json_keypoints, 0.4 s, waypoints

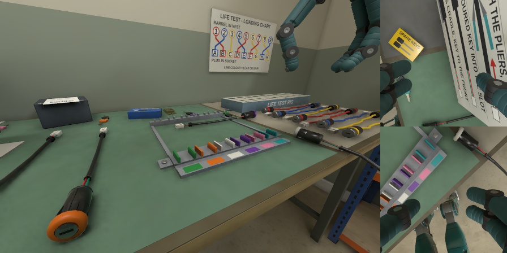R 415 -230 966, 0 1 -100, -38 -93 0, 51, tips 0 -35 145, 12 33 146, -12 33 147. L 291 428 1029, -3 26 -97, 99 11 0, 72, tips 0 45 145, 12 -43 146, -12 -44 146. Base. Head -4 20. Camera 188 -7 942, 94 -6 -34, -7 -100 0
{"right": {"points": [415.8, -230.7, 1085.8, 428.5, -197.1, 966.0, 401.9, -262.8, 965.7], "thumb": [0.0, -35.0, 145.1], "index": [11.5, 33.1, 146.5], "middle": [-11.5, 32.9, 146.6]}, "left": {"points": [293.5, 397.7, 1144.5, 336.1, 433.2, 1028.6, 244.9, 423.5, 1028.4], "thumb": [0.0, 45.2, 145.3], "index": [11.5, -43.4, 146.3], "middle": [-11.5, -43.7, 146.2]}, "base": [0.0, 0.0, 0.000], "head": [-0.068, 0.350]}

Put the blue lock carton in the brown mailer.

{"right": {"points": [415.6, -230.0, 1086.0, 428.3, -196.6, 966.2, 401.8, -262.2, 965.9], "thumb": [0.0, -34.3, 144.9], "index": [11.5, 33.5, 146.5], "middle": [-11.5, 32.4, 146.0]}, "left": {"points": [293.3, 398.4, 1144.4, 336.1, 433.7, 1028.5, 244.6, 424.0, 1028.2], "thumb": [0.0, 45.0, 145.1], "index": [11.5, -43.7, 146.3], "middle": [-11.5, -44.0, 146.2]}, "base": [12.0, -37.0, -0.014]}
